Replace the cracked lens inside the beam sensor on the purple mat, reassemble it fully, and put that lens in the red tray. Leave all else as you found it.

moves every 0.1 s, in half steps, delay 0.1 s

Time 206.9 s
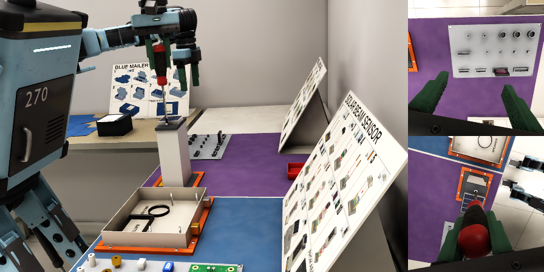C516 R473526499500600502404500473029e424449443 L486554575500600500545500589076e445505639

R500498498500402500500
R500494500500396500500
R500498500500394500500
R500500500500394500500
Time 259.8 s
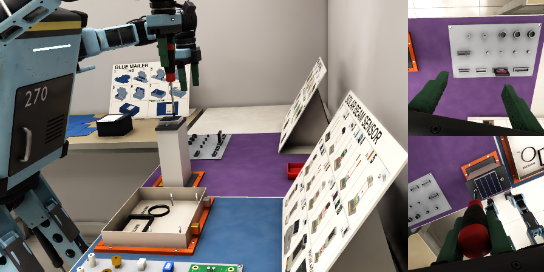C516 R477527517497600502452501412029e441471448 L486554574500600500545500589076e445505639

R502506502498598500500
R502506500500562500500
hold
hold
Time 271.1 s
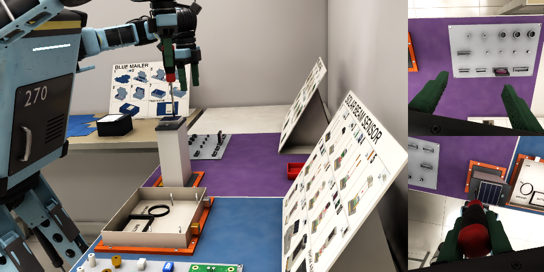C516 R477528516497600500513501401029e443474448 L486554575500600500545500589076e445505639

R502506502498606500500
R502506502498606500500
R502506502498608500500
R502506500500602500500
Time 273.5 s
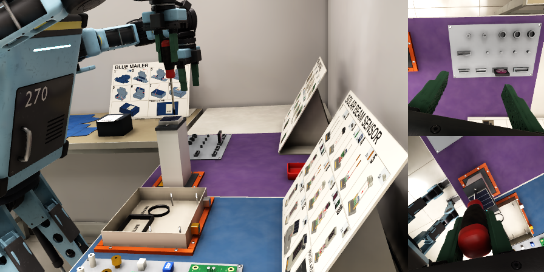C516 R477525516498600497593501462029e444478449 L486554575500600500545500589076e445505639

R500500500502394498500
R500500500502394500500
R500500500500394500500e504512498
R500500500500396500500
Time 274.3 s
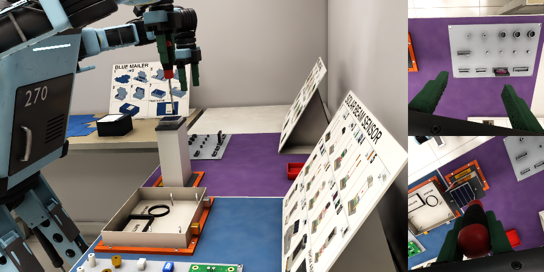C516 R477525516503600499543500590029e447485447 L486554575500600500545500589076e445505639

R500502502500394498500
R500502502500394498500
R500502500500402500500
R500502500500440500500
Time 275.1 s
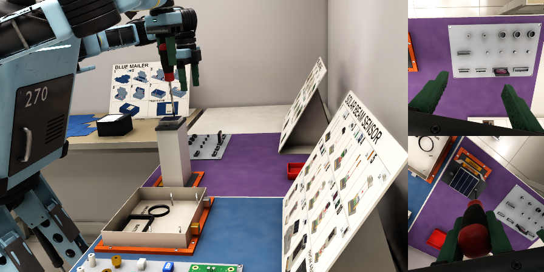C516 R477527517502600502441500580029e448490446 L486554575500600500545500589076e445505639

R500506500500586500500
R500506500500604500500
R500506500500606502500
R500506500500608502500
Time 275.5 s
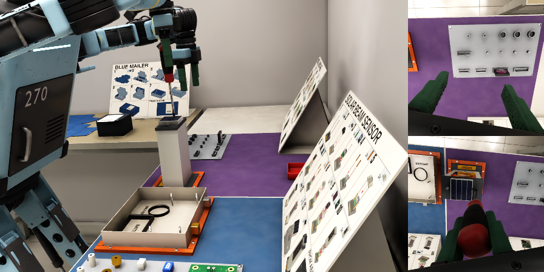C516 R477528517503600500499500600029e448488446 L486554575500600500545500589076e445505639

R500506500500606502500
R500506500500606502500
R500506500500606502500
R500506500500606500500
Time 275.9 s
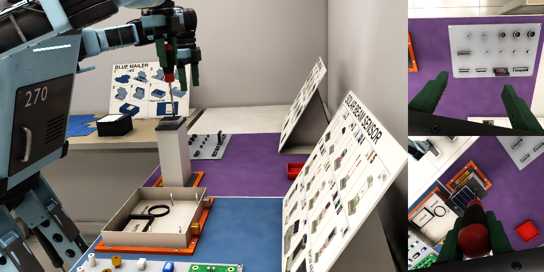C516 R477528516502600498572500569029e447486447 L486554575500600500545500589076e445505639

R498506500500606500500e494480502
R500506502500608500500
R500506502500608502500
R500506502500606502500
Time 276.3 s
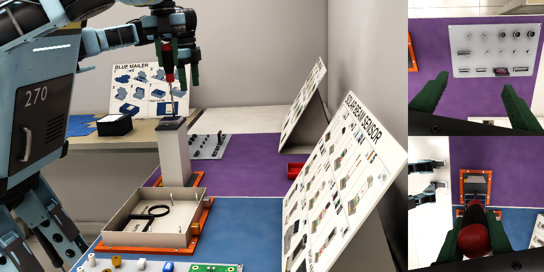C516 R477528516499600497600500496029e446482448 L486554575500600500545500589076e445505639

R500506502500606500500
R500506502500606500500
R500506502500608500500
R500506502500608500500
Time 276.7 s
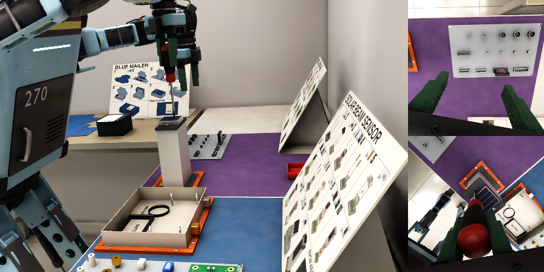C516 R477528516497600499566501425029e445479448 L486554575500600500545500589076e445505639

R500506502500606500500
R502506502500606500500e490478498
R502506502500608500500
R502506502500608500500
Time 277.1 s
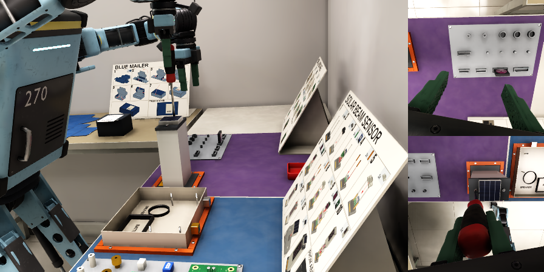C516 R477528517497600501492501400029e443475448 L486554575500600500545500589076e445505639

R502506502498608500500
R502506502498606500500
R502506500500598500500
R502506500500562500500
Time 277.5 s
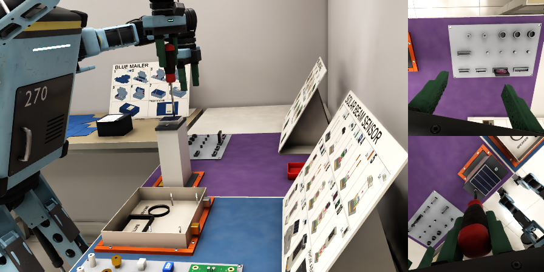C516 R477528517498600503423500437029e441470448 L486554575500600500545500589076e445505639

hold
hold
hold
R500494500e494490502
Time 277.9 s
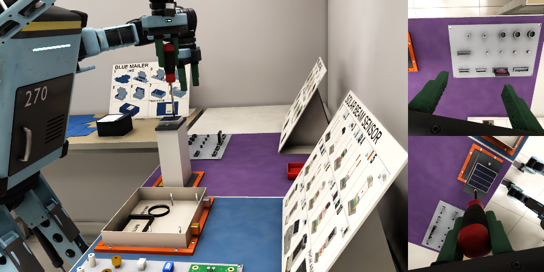C516 R477528517498600503412500452029e440468449 L486554575500600500545500589076e445505639

R500486500500494498500
R500486500500456498500
R500492500500416500500
R500496500500398500500
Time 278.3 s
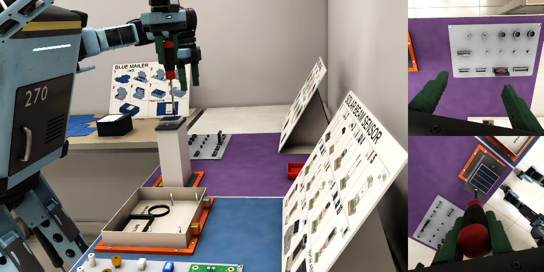C516 R477526517498600503426500433029e439468449 L486554575500600500545500589076e445505639

R500498500500394500500
R500500500500394500500
R500500498502394498500
R500500498502396498500
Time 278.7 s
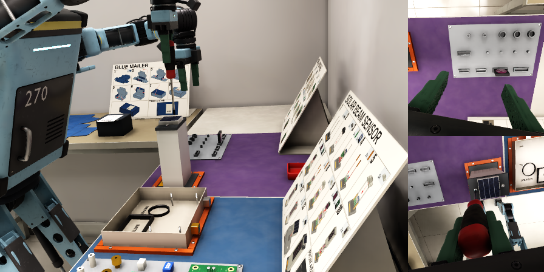C516 R477525517497600500497500400029e442473449 L486554575500600500545500589076e445505639

R500500498500396500500
R500500500500394500500e504512502
R500500500500394498500
R500500500500394498500
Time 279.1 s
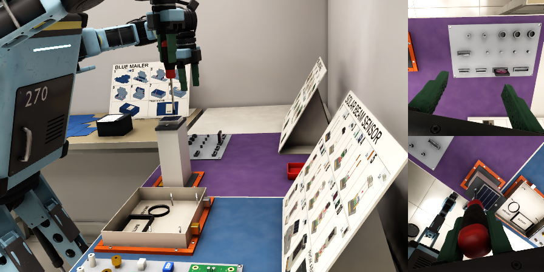C516 R477525516497600499563501422029e444477449 L486554575500600500545500589076e445505639

R500500500500394500500
R500500500500394500500
R500500500500394500500
R500500500500394500500
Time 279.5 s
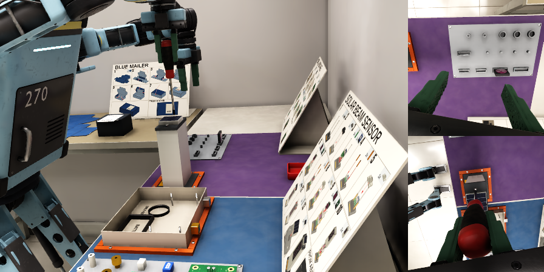C516 R477525516499600497600500491029e446481449 L486554575500600500545500589076e445505639

R500502500500394500500
R502500500500396498500
R500500500500394498500e502506494
R500500500500394500500
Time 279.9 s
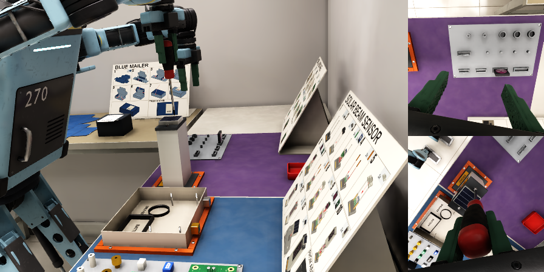C516 R477525516502600498568500573029e447485448 L486554575500600500545500589076e445505639

R500500502500396500500
R500500502500396500500
R500502500500394500500
R500502500500394500500
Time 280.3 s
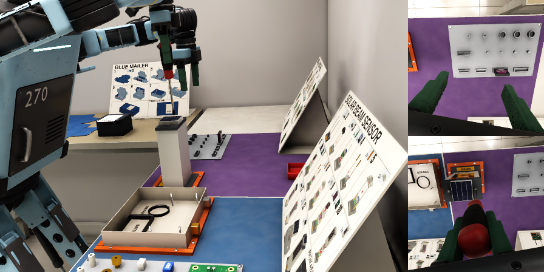C516 R477525517503600500494500600029e448487447 L486554575500600500545500589076e445505639

R500502500500402500500
R500504500500440498500
R500506500500478498500
R500504500500496500500
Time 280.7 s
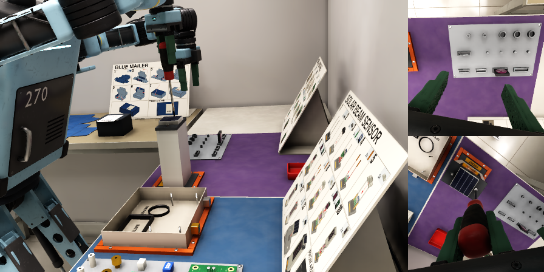C516 R477526517503600502441500581029e448490446 L486554575500600500545500589076e445505639

hold
hold
R500506500
R500510500500506500500
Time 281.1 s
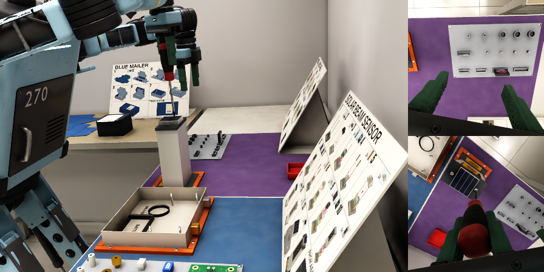C516 R477527517503600502440500580029e448491446 L486554575500600500545500589076e445505639

R500510500500542500500
R500508500500582500500
R500506500500598500500
R502506500500600502500
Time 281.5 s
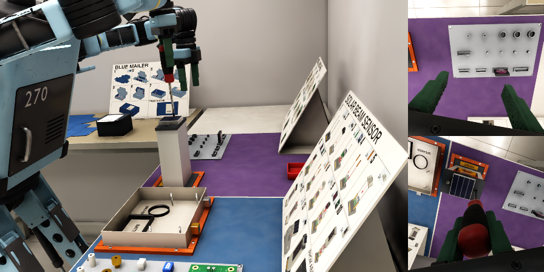C516 R477528517503600501477500597029e448491446 L486554575500600500545500589076e445505639

R502506500500602502500e496484504
R500506500500602500500
R500506500500602500500
R500506500500602500500
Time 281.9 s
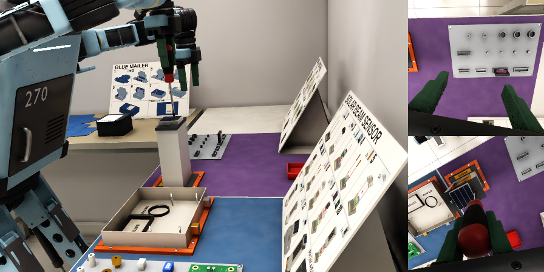C516 R477528516503600498552500586029e447487447 L486554575500600500545500589076e445505639

R500506500500602502500
R500506500500602502500
R500506500500602500500
R500504502500602500500
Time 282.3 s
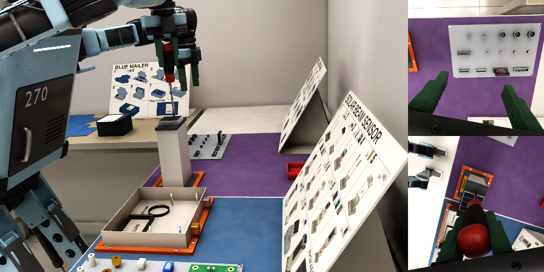C516 R477528516500600497597501525029e447485448 L486554575500600500545500589076e445505639

R500506502500602500500
R500506502500602500500
R500506502500602500500e494482500
R500506502500602500500
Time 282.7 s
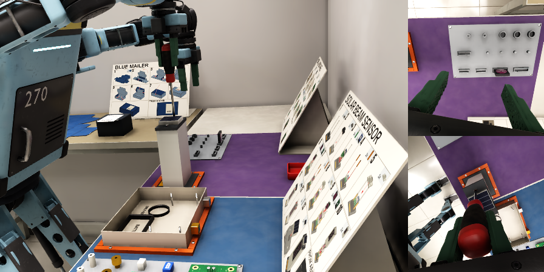C516 R477528516498600498587501451029e446482448 L486554575500600500545500589076e445505639

R500506502500602500500
R500506502500602500500
R502506502500602500500
R502504502500602500500
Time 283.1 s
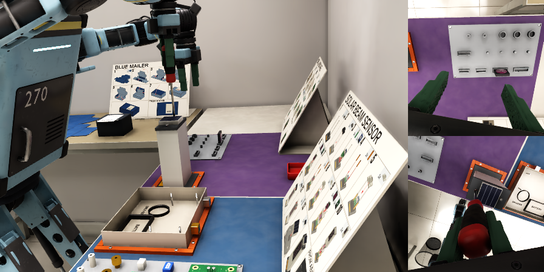C516 R477528517497600500528500404029e444478448 L486554575500600500545500589076e445505639

R502504502500602500500
R502504502500598500500
R502504500500576500500
R500500500500484500500
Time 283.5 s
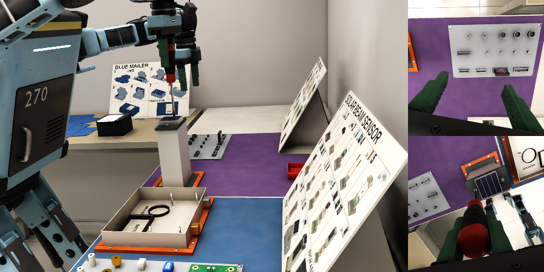C516 R477528517497600502458500409029e443475448 L486554575500600500545500589076e445505639

hold
hold
hold
hold
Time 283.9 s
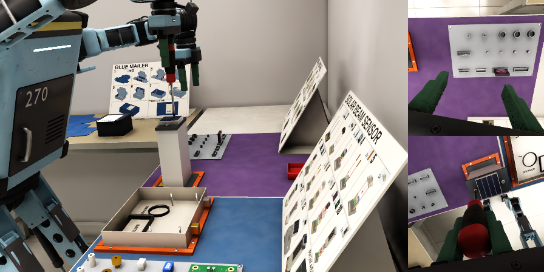C516 R477528517496600501471500404029e443475448 L486554575500600500545500589076e445505639

R500478500 L508514508500494500496
R500460500500492500500 L519532515500488500500
R500466502502456498500 L531552527500486500496
R500492500502418498500 L540566534500488500500
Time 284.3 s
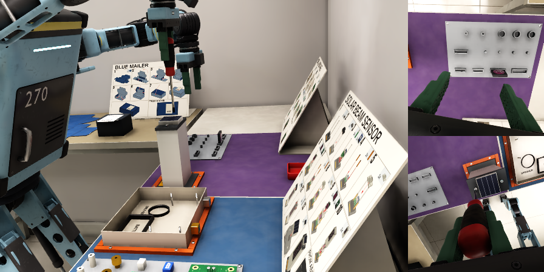C516 R477522517497600501478501403029e442474448 L489558577500600500540500592067e445506640

R502502500504402500500 L546576538500488500496
R502500500504400500500 L548580538500488500500
R500500500504398498500 L546582536500490500496
R498498500504402498500 L544582534500490498500e510518492
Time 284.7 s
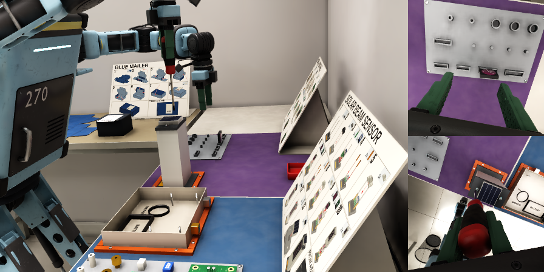C516 R477522517496600501540503409029e444478448 L498573584499600500532500595063e445512640

R498492494502432498500 L538580530500488498496
R497486486500462498500 L531572525500488498500
R490482464500472498500 L519554513500490498500
R481482441500468500500e489490440 L508534504
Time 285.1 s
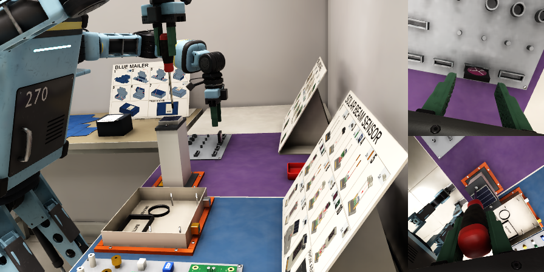C516 R476520515497600501583503444029e445480447 L507592591500600500523500597055e447516637

R476484419500466500500 L502516500500498500500
R473488407498468498500
R471492401498472498500
R471492401498472500500e459488408 Le500502500
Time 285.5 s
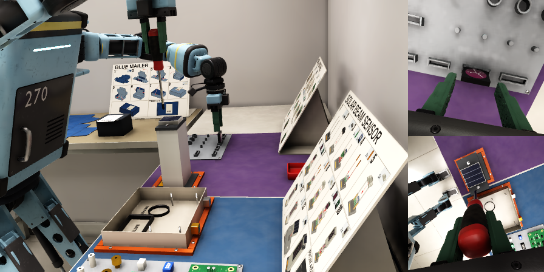C516 R471517496499600500594501466029e442479430 L507595591500600500521500598055e448518636

R471492401498474500500e454484412
R469492401498476500500e454500414
R469494401498474500500e452508418
R471496401498474500500e442500423
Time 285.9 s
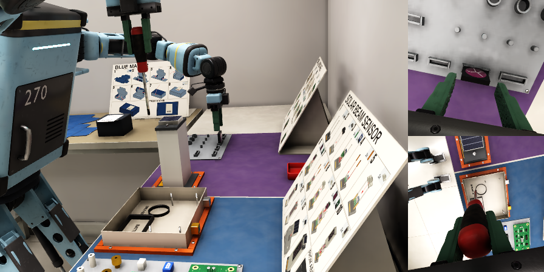C516 R464516475500600499599500486029e432478410 L507595591500600500521500598055e448518636

R471492403498474500500e434500423
R471492403498472500500e437508431
R473496407498468500500e431506435
R476496415498466500500e437508447
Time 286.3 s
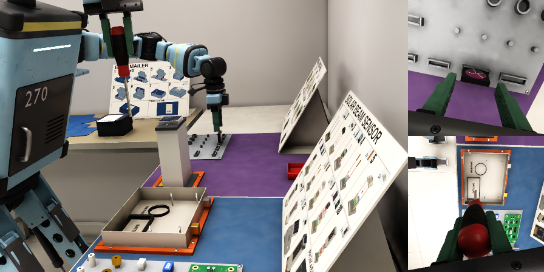C516 R458514456500600498600500505029e419479393 L507595591500600500521500598055e448518636

R481496437498466500500e456514462
R488498461496468500500e475510479
R495498482498480500500
hold
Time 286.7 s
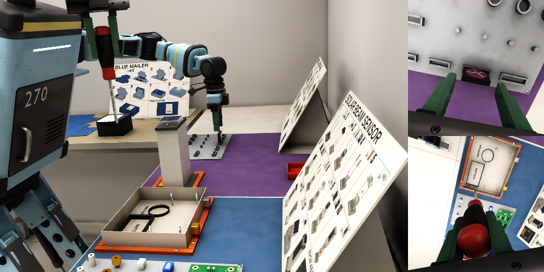C516 R454514441501600497595500532029e408481385 L507595591500600500521500598055e448518636

R500498500500498500500
R500500500
hold
L500502500
L500514500
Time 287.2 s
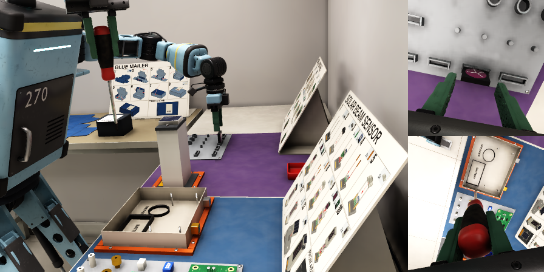C516 R454514440501600497594500533029e408481384 L507595591500600500521500598055e448518636

L500526500
L500528500
L500524500
L500518500
